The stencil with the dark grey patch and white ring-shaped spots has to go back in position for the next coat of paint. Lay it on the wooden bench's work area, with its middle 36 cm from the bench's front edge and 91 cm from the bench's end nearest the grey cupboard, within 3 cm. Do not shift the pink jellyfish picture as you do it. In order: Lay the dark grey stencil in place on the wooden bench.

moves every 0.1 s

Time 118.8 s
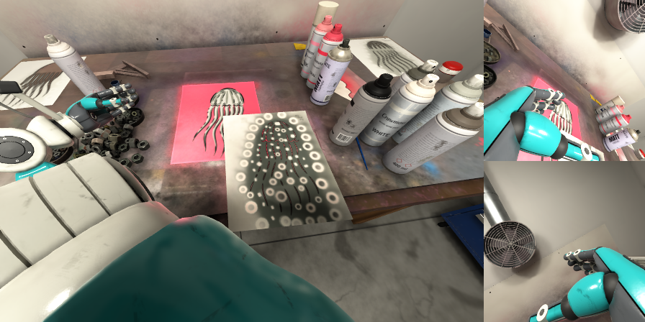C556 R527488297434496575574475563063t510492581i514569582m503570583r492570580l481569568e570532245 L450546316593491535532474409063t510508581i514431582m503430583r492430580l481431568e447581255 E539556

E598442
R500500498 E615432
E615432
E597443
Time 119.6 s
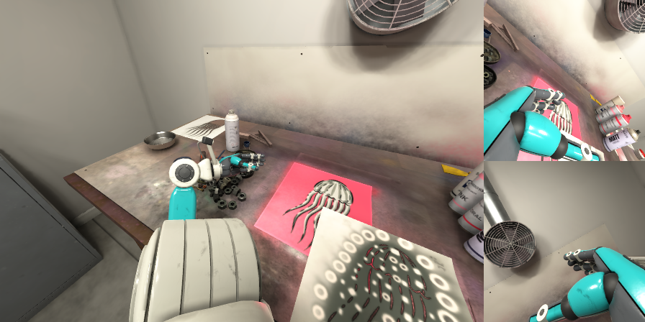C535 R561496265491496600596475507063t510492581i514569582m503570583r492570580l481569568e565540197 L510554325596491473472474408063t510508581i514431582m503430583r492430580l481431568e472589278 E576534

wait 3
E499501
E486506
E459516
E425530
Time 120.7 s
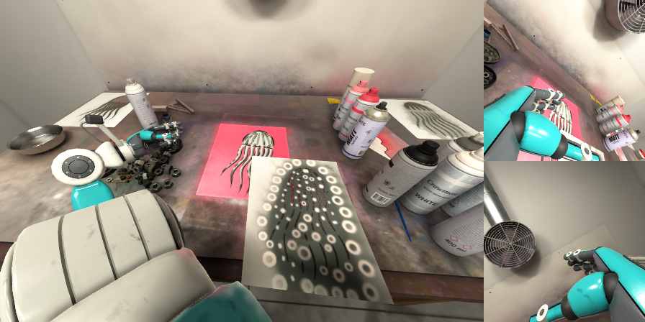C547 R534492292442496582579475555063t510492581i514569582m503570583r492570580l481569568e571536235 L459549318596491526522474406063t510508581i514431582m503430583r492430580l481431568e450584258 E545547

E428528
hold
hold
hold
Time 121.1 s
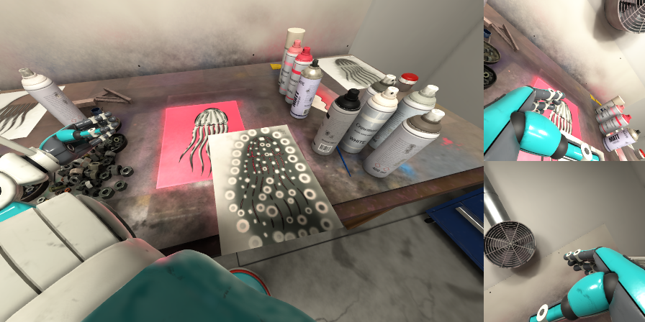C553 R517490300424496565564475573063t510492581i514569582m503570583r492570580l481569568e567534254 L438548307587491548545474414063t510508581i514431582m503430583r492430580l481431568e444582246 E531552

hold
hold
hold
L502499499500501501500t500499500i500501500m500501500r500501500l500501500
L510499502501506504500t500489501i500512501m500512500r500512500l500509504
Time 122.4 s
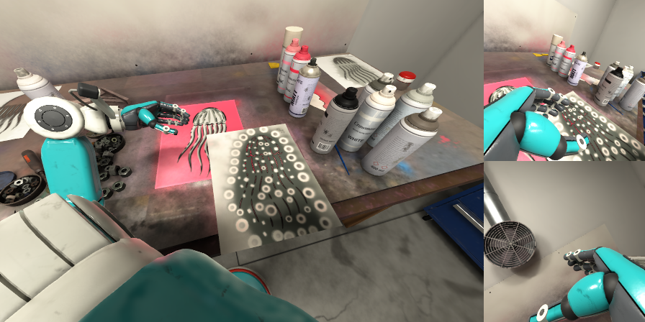C553 R517490300424496565563475573063t510492581i514569582m503570583r492570580l481569568e567534254 L473551309588538471470496405030t510485582i514446583m503444582r492442580l481440572e436575262 E531552

L540511490509534518500t500506500i500499500m500499500
L539513487509535517500e501486530
L538515485509536516500
L537516482509537514500
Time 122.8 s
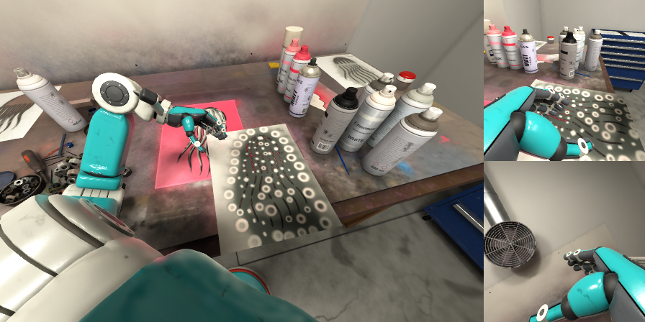C553 R517490299424496565563475573063t510492581i514569582m503570583r492570580l481569568e567534254 L488558304552562440428494431043t510496582i514443583m503442582r492442580l481440572e435569274 E531552

L536517480508537512500
L536518477508537511500e525493530
L536518475508538510500
L537517472508539508500e538496527
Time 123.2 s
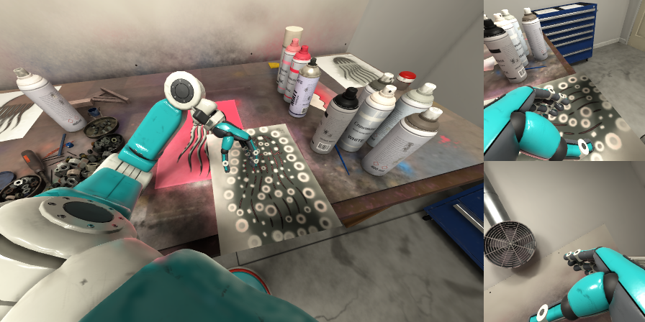C553 R517490299424496565563475573063t510492581i514569582m503570583r492570580l481569568e567534254 L502566294505574433403487478044t510496582i514443583m503442582r492442580l481440572e444565286 E531552

L537516469508539507500e540493524
L536515466509538506500e543491521
L534514464511538506500e548490517
L532514462512538506500e551489513
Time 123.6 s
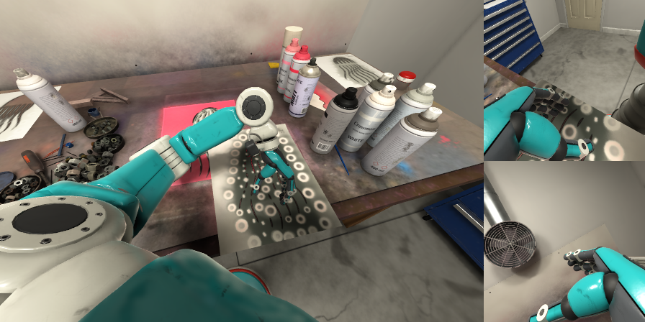C553 R517490299424496565563475573063t510492581i514569582m503570583r492570580l481569568e567533254 L515572281465581453407477530044t510496582i514443583m503442582r492442580l481440572e462562295 E531552

L529514461514537506500e553486508
L525515462516536505500e552483503
L521515464518536505500e551480498
L517516468520534505500e550477494
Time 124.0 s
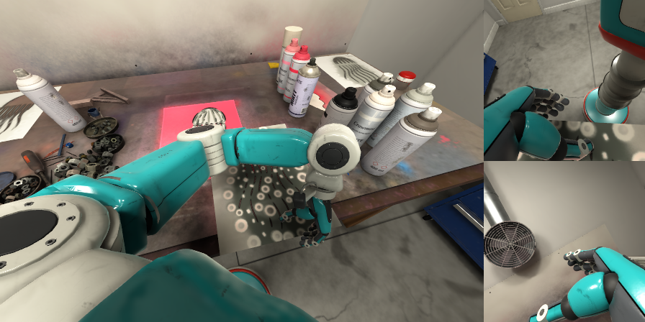C553 R517490299424496565563475573063t510492581i514569582m503570583r492570580l481569568e566533254 L525579267444583498436458565044t510496582i514443583m503442582r492442580l481440572e483555297 E531552

L513518472522533505500e548473489
L509519478524531505500e543479483
L506519485525530505500e538490477
L505518492525529504500e531498475
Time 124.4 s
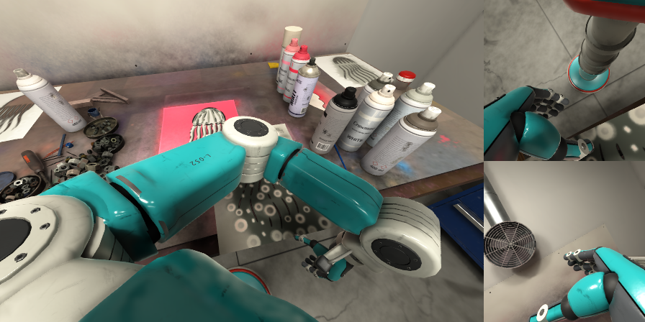C553 R517490299424496565563475573063t510492581i514569582m503570583r492570580l481569568e566533254 L529586261450570551471431566044t510496582i514443583m503442582r492442580l481440572e501547290 E531552

L505515497525527503500e523504476
L503511500519520502500e513508482
L501507501513512501500e506509489
L499503501506506500500e502506495
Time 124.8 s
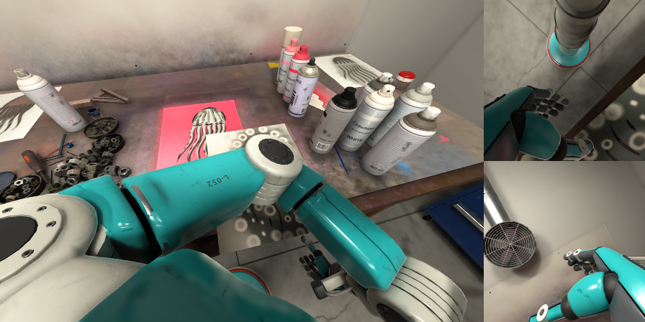C553 R517490299424496565563475573063t510492581i514569582m503570583r492570580l481569568e566533254 L531590262465552578489415552044t510496582i514443583m503442582r492442580l481440572e508550282 E531552

hold
hold
L499500499
hold
L498503502t500496500i500504500m500505500r500505500l501506500
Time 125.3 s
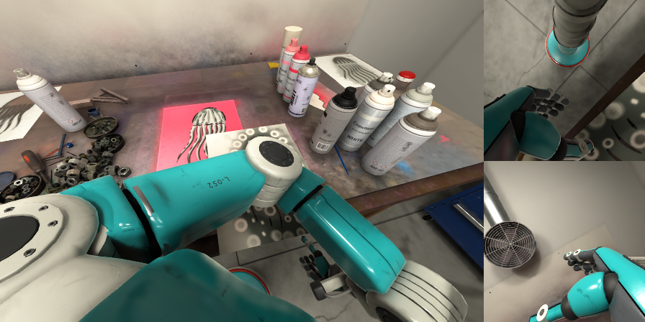C553 R517490299424496565563475573063t510492581i514569582m503570583r492570580l481569568e566533254 L531590262466552578489415552044t510496582i514443583m503442582r492442580l481440572e508550282 E531552

L496508507e492509504
L495512511t500496500i500504500m500505500r500505500l500505500e488514505
L495512514t500496500i500505500m500505500r500505500l500505500e487514506
L495509514t500496500i500505500m500505500r500505500l500506500e488510507
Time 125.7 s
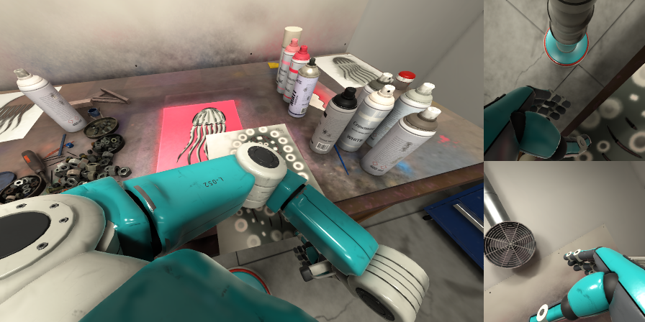C553 R517490299424496565563475573063t510492581i514569582m503570583r492570580l481569568e566533254 L530595267465552578489415552033t510491582i514448583m503449582r492449580l482448572e504555283 E531552

L495504513t500496500i500505500m500505500r500505500
L496499511t500496500i500505500m500505500r500505500l500505500
L497495508t500495500i500506500m500504500r500505500l500505500
L498493506t500495500i500506500m500505500r500505500l500505500
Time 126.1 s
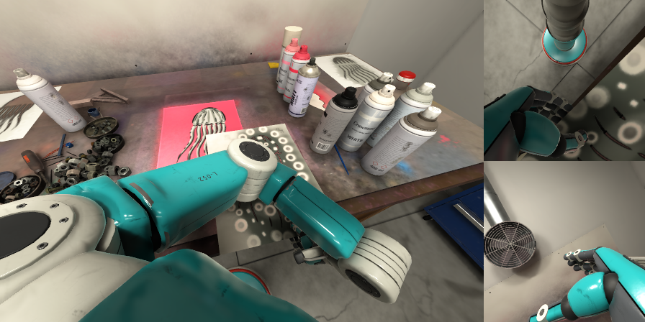C553 R517490299424496565563475573063t510492581i514569582m503570583r492570580l481569568e566533254 L528595272466552578489415552022t510486582i514455583m503454582r492455580l482455572e501555286 E531552

L497492506t500495500i500506500m500504500r500505500l500505500
L497493506t500495500i500506500m500504500r500505500l500505500e498490507
L497495507t500495500i500506500m500505500r500505500l500505500e499488507
L498497506t500495500i500506500r500506500l500505500e499490506
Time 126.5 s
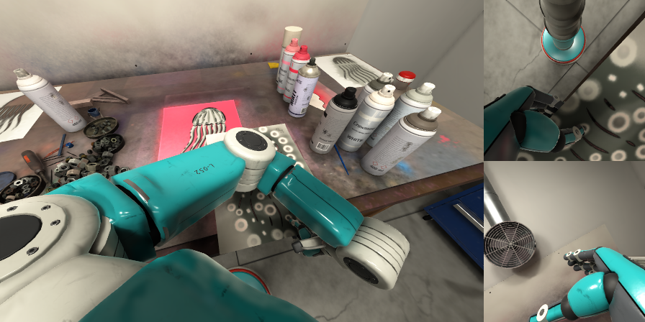C553 R517490299424496565563475573063t510492581i514569582m503570583r492570580l481569568e566533254 L528592275466552578489415552010t510480582i514462583m503460583r492461581l482461572e500552289 E531552

L498498504t500494499i500506499m500505500r500506500l500505500e499493504
Lt500494500i500507499m500505500r500506500l500505500e500495502
L499500499t500495500i500506499m500505500r500506500l500505500
L499501498t500495500m500505500r500506500l500505500
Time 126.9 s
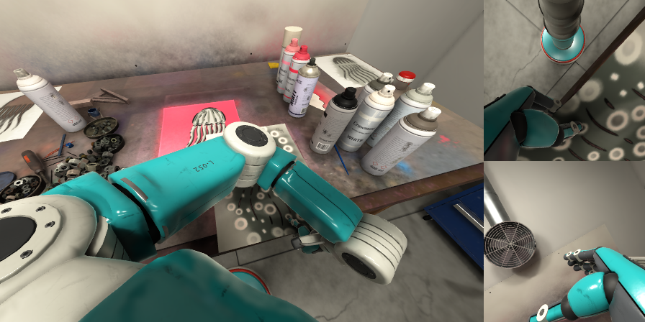C553 R517490299424496565563475573063t510492581i514569582m503570583r492570580l481569568e566533254 L528592275466552578489415552001t510477583i514467583m503466583r492468581l482467572e500550290 E531552

L499502498t500493499i500505498m500505500l501504500
Lt500491499m500505500
Lt500492498m500501500
L499496499t501483495i498508497m500503498
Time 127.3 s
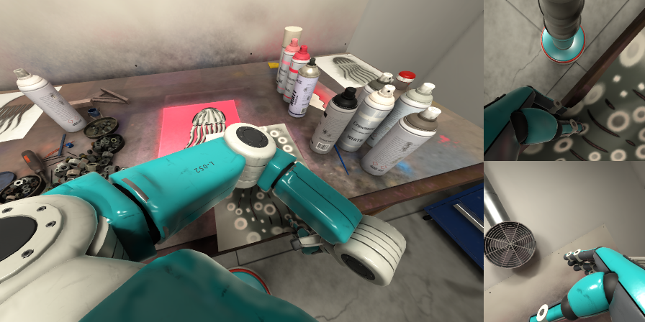C553 R517490299424496565563475573063t510492581i514569582m503570583r492570580l481569568e566533254 L528593275466552578489415552000t510477584i515468582m503468583r491470581l483470572e500550289 E531552

L499491500t502475490i497511494m501507496e501492503
L499486501t502473489i497512494e501485505
L498483502e500482506
L498484502e500482505
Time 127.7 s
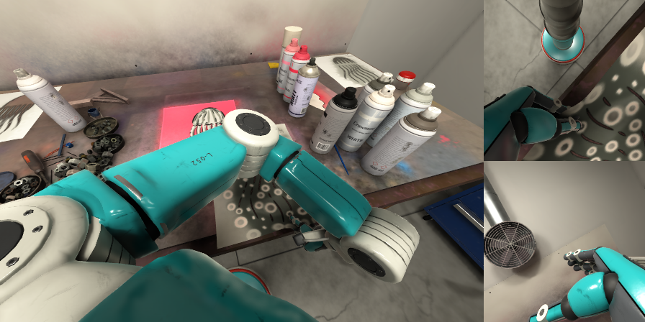C553 R517490299424496565563475573063t510492581i514569582m503570583r492570580l481569568e566533254 L527587276466552578489415552000t510475584i515467583m502469583r492471581l483470572e501545291 E531552

L498487501e501485503
L499492500e500491502
Le500496501
hold
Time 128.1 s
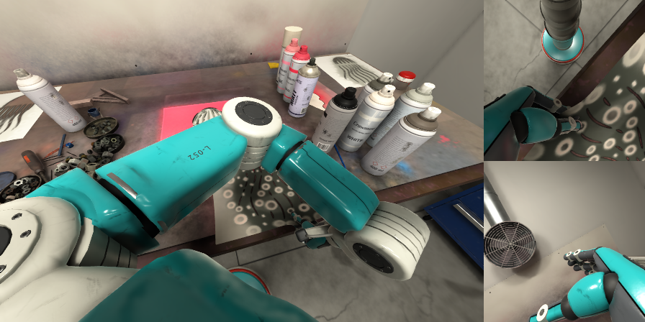C553 R517490299424496565563475573063t510492581i514569582m503570583r492570580l481569568e566533254 L527584276466552578489415552000t510475584i515467583m502469583r492471581l483470572e501541292 E531552

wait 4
L498499499
hold
hold
hold
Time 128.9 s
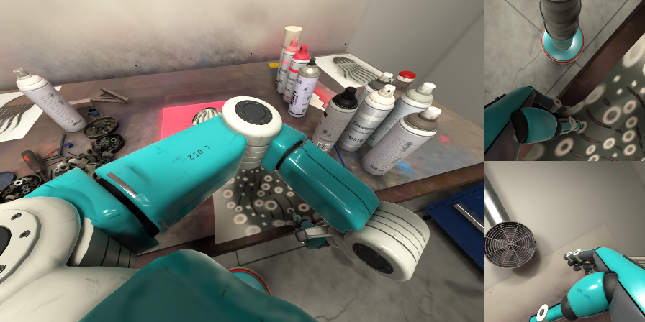C553 R517490299424496565563475573063t510492581i514569582m503570583r492570580l481569568e566533254 L527584276466552578489415552000t510475584i515467583m502469583r492471581l483470572e501541292 E531552

L490500506e492494507
L480500513e483489514
L471499521e471490520
L465499526499500499500e462492521
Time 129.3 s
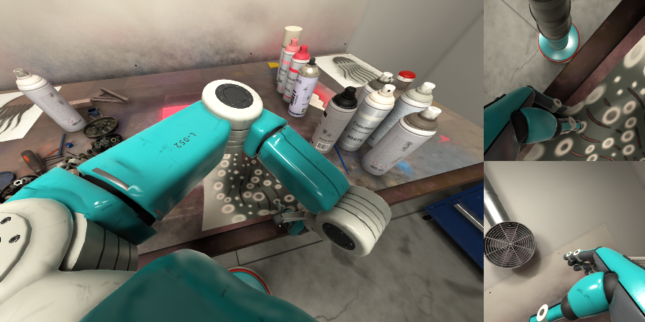C553 R517490299424496565563475573063t510492581i514569582m503570583r492570580l481569568e566533254 L519584283466553578489415552000t510475584i515467583m502470583r492471581l483470572e495538297 E531552

L462499528
L461500528
L461500528
L462499528499500500500
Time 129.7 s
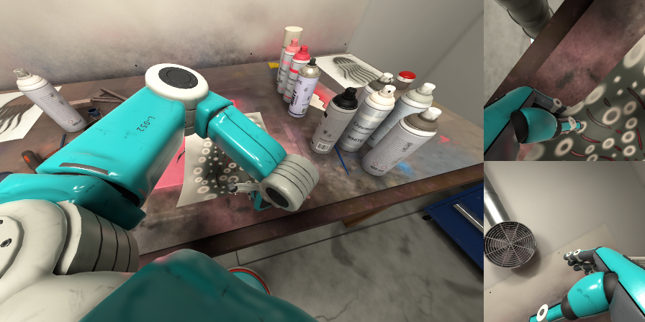C553 R517490299424496565563475573063t510492581i514569582m503570583r492570580l481569568e567534254 L503585295466554577488416553000t510475584i515467583m502470583r492471581l483470572e476535303 E531552

L462499528
L463500527
L466502525
L469504522500500500500
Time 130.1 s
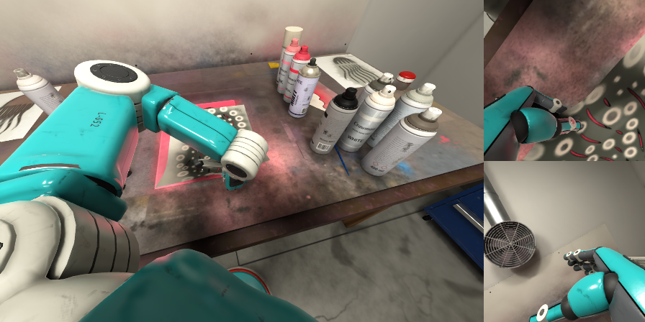C553 R517490299424496565563475573063t510492581i514569582m503570583r492570580l481569568e567534254 L488585307467554577488417554000t510475584i515467583m502470583r492471581l483470572e455534303 E531552

L476506518
L483508513
L488508509499500501500
L490507506
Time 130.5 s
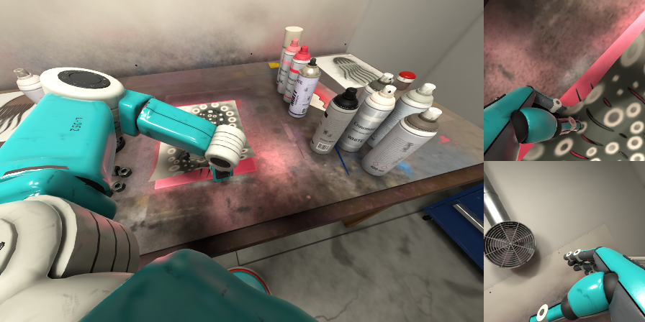C553 R517490299424496565563475573063t510492581i514569582m503570583r492570580l481569568e567534254 L481589313467555576489417555000t510475584i515467583m502470583r492471581l483470572e446535299 E531552

L494504502500500500500
hold
hold
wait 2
L501499499
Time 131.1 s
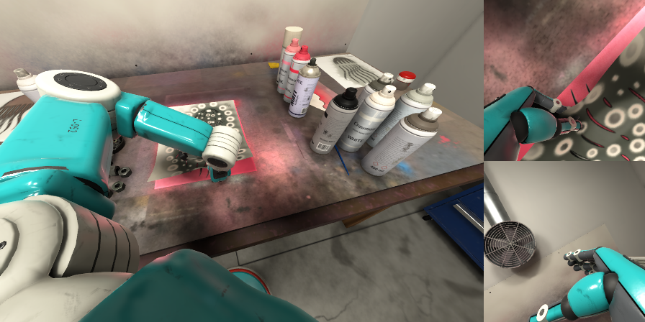C553 R517490299424496565563475573063t510492581i514569582m503570583r492570580l481569568e567534254 L480590313467555577488417555000t510475584i515467583m502470583r492471581l483470572e444535299 E531552

L502498498
L502498498
hold
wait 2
Lt501482493i498508496m501502498r500497500l499497501
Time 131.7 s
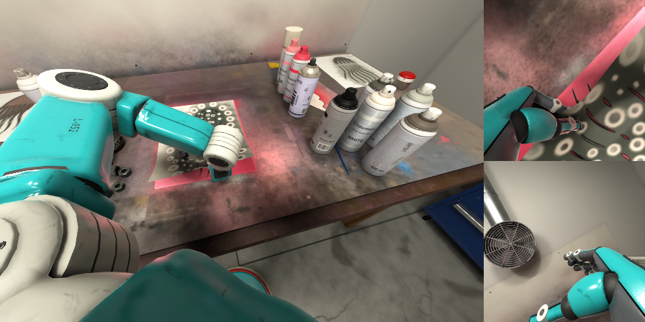C553 R517490299424496565563475573063t510492581i514569582m503570583r492570580l481569568e567534254 L481589313467555577488417554000t510475584i515467583m502470583r492471581l483470572e445535299 E531552

Lt500496497i499497500m501494499r500492500l498491501
Lt500505499i500491500m501489501r500488500l499487500
Lt500507499i500490500m501489500r500489500
Lt500508499i499492499r500492500l500495499
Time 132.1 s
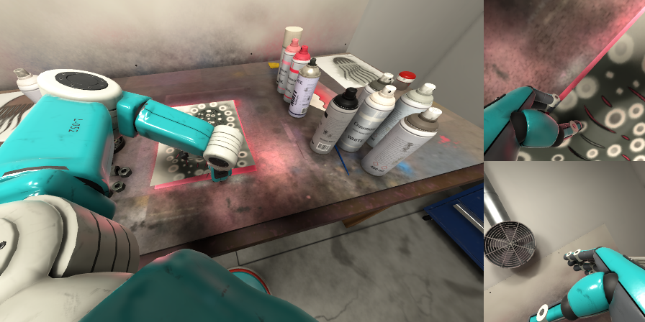C553 R517490299424496565563475573063t510492581i514569582m503570583r492570580l481569568e567534254 L481589313467555577488417555008t510477582i514460583m502460583r492461581l481459573e445535299 E531552

Lt500504500i499497500l500497499
Lm500499500
hold
L501500498m500501500
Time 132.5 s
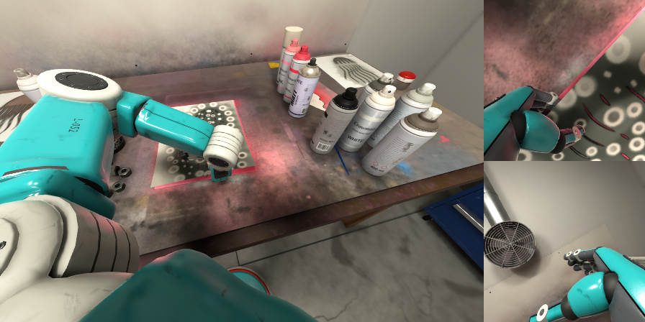C553 R517490299424496565563475573063t510492581i514569582m503570583r492570580l481569568e567534254 L481589313467555577488417555015t510481582i513457583m503456583r492457581l481456572e445535299 E531552

L501500497
L501499494
L502498490
L503498486
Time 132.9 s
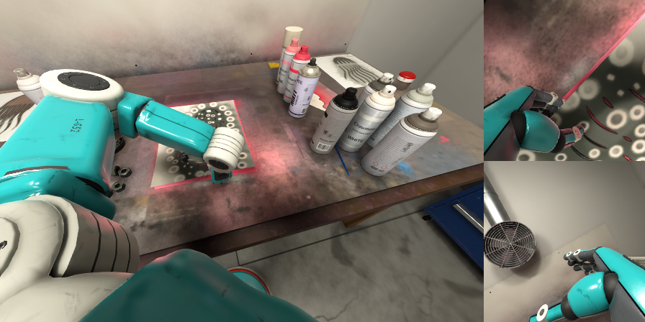C553 R517490299424496565563475573063t510492581i514569582m503570583r492570580l481569568e567534254 L481589311467555577488417554015t510481582i513457583m503457583r492457581l481456572e445535299 E531552

L503497483
L503493481
L504488480
L504484482
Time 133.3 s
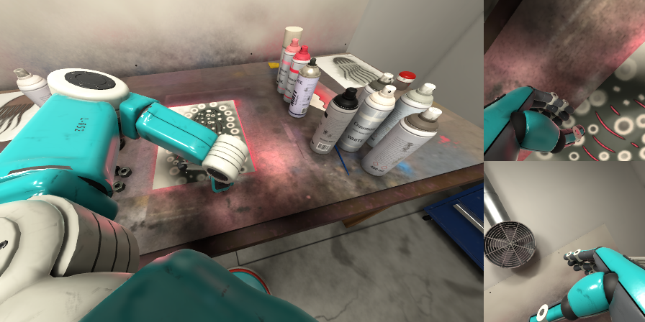C553 R517490299424496565563475573063t510492581i514569582m503570583r492570580l481569568e567534254 L482587305467555577488417555015t510481582i513457583m503457583r492457581l481456572e447535300 E531552

L503482485
L501488491
L501495496
hold
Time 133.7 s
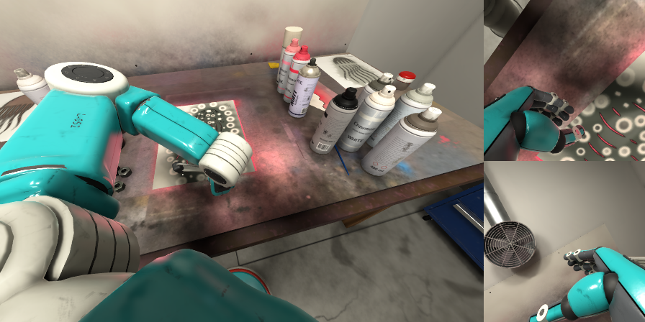C553 R517490299424496565563475573063t510492581i514569582m503570583r492570580l481569568e567534254 L483582300467555577488417555015t510481582i513457583m503457583r492457581l481456572e448533301 E531552

hold
hold
L507494494t500511500i500489500m500489500r500489500l500488501
L514487490t500523500i500477500m500477500r500480500l500479498
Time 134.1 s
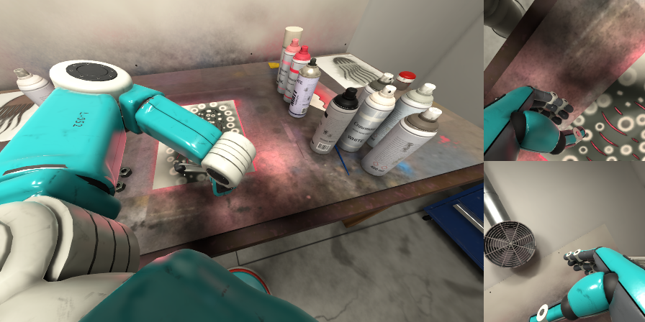C553 R517490299424496565563475573063t510492581i514569582m503570583r492570580l481569568e567534254 L485580299467555577488417555024t510486583i513451583m503452583r491451581l481449573e450533301 E531552

L522480487t500525499i500476499m500477500r500479500l499481497
L527476485m500483499r500485499l501489496
L529475484m500492499r500491499l501494497
L526477484r500495499
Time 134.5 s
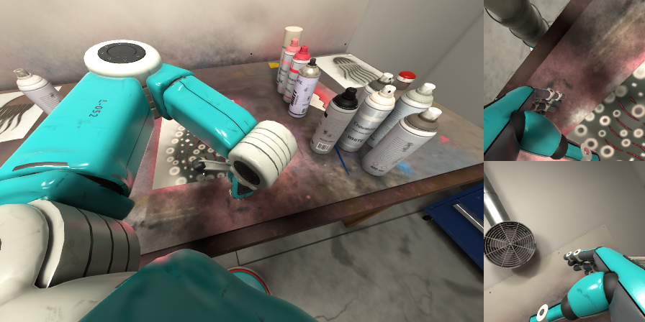C553 R517490299424496565563475573063t510492581i514569582m503570583r492570580l481569568e567534254 L496571293467555577489417555063t510507581i514431582m503431583r491432580l482434569e463528304 E531552

L519483487e525485499
L512488492e516488498
L505494496e506493499
hold
